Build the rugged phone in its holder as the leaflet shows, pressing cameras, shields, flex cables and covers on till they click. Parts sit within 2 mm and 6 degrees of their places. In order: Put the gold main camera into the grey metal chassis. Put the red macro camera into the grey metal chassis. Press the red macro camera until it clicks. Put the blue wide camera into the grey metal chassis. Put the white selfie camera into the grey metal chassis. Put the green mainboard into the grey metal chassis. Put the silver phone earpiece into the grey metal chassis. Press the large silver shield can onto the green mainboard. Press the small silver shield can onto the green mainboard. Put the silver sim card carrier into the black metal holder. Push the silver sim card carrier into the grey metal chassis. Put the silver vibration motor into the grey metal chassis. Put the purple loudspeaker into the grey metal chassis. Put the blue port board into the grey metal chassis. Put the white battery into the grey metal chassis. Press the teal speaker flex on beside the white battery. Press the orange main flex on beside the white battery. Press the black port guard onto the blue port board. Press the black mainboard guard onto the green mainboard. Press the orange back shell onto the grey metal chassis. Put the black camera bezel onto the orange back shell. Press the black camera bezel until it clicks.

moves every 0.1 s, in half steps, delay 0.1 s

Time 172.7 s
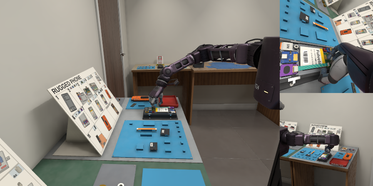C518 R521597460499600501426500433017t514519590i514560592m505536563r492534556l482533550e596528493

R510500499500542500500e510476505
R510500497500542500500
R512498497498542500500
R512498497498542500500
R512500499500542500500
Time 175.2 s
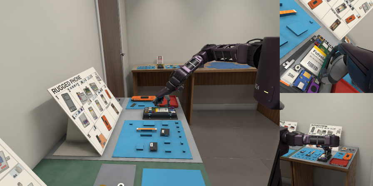C518 R527597460499600500400499508017t514519590i514560592m505536563r492534556l482533550e603529495

R475484462500480500500t500503500i500497500m499500500r499500500
R466492451500468500500i500498499m500500499r500500499e457484486
R461498445500462500500i500499500m500500501r500500501e448484480
R463498447500458500500i500498500m500500499r500500499e452488480
R466498451500458500500t501500500i500500501m500500501r500500501e454490480
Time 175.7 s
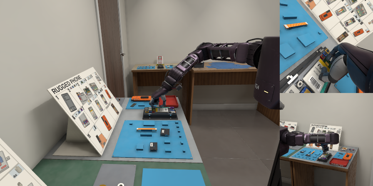C518 R520595450499600500401499486011t514522590i514557591m505536562r492534555l482533550e595526493

R468498455500458500500t500502499i500498499m500500499r500500499
R470498456500458500500t501500500i500501500m500500501r500500501
R472498458500458500500
R473498460500458502500i500501501
R473498460500458502500
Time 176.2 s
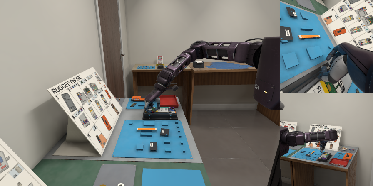C518 R512595440500600499412499453011t515523590i514557591m505536563r492534556l482533550e584523487

R475500460502458500500
R474498458500458500500
R474498458500458500500
R474500458500458500500
R472500458500456500500
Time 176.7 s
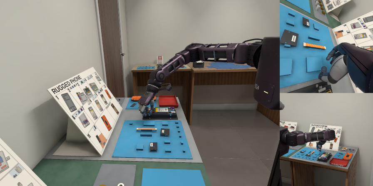C518 R506595431500600499433499426011t515523590i514557592m505536563r492534556l482533550e575526480

R470500456500456502500
R470500454500458502500
R468500451502458502500
R466506449502458500500
R464514449502460500500
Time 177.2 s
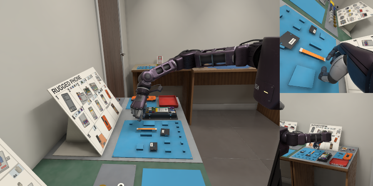C518 R498595421500600500463499407011t515523590i514557592m505536563r492534556l482533550e564534469

R474528458500468500500
R486532473500478502500e473522444
R495524488
R498512496
hold
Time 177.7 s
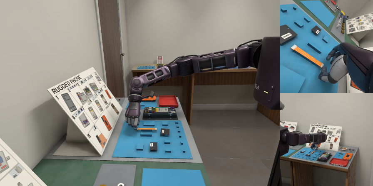C518 R493601414500600499483499401011t515523590i514557592m505536563r492534556l482533550e556540454

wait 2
R502502498502500500500
R502506498
R502510498502498500500
R502510498
R502508498
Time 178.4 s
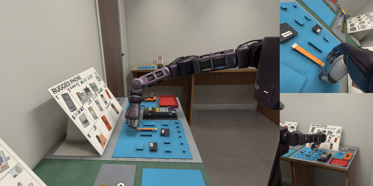C518 R493602414500600500483500401011t515523590i514557592m505536563r492534556l482533550e556541453

R502506498
hold
hold
hold
Rt500505500i501495500
hold
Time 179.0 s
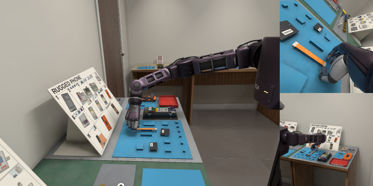C518 R493604414500600500484500401011t515523590i514557592m505536563r492534556l482533550e555542452

Ri501495500
Ri500495500
Ri500495500
Rt499496500i500495500
Ri501494499
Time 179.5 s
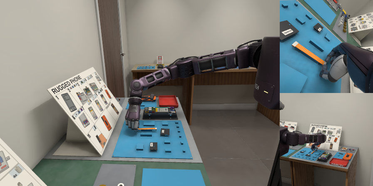C518 R493604414500600500484500401003t515527590i515549592m505536563r492534556l482533550e555542452

Rt500501499i500498498m500500499r500500499
Rt501505499i501498498m500500497r500500497l500500498
hold
Ri500497499m500500497
Ri500496498m500500497r500500498l501500498
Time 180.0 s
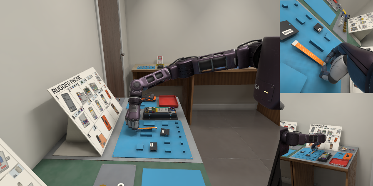C518 R493604414500600500484500401003t515526591i516547592m505536560r492534554l482533548e555542452

Rr500500498
Rt500505498m500500498r500500498l500500498
hold
hold
R502496498m500501498r500501499l500501499
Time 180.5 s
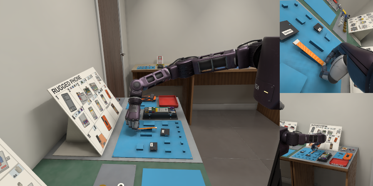C518 R493604414500600500484500401003t514526591i515547592m505536557r492534551l482533546e555542452

R502490498
R502482500
R502474500
R502464500
R502454498
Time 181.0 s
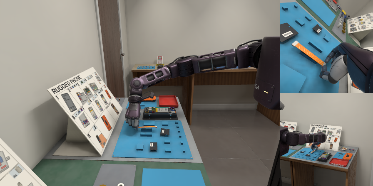C518 R493601414500600501484500401004t514526591i515547592m505537555r492535550l482534545e556540454

R504446506500500498500
R511442515
R521446534e518464543
R530456552e529468556
R538474567500500498500e539480561
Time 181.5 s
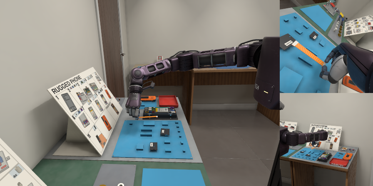C518 R495589417500600500484501401004t514526591i515547592m505537555r492535550l482534545e558533459

R542490571e541492559
R542498573500500498500e541496555
R542498575500500498500
R542498573
R540500571500500496500
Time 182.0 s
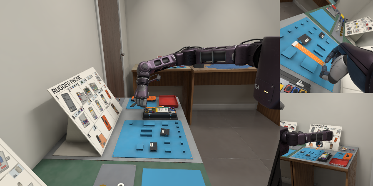C518 R504586434501600500484500401004t514526591i515547592m505537555r492535550l482534545e568530473

R537500563
R533502557t500505497i500497499r500501499
R530504548
R526508542
R518512529
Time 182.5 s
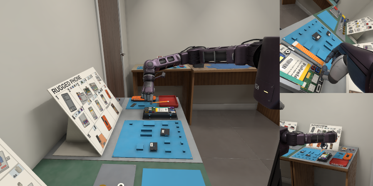C518 R513586449503600500483500401003t514526590i515547592m505537555r492535549l482534545e577531482

R512516519e511500507
R507514507
hold
hold
hold
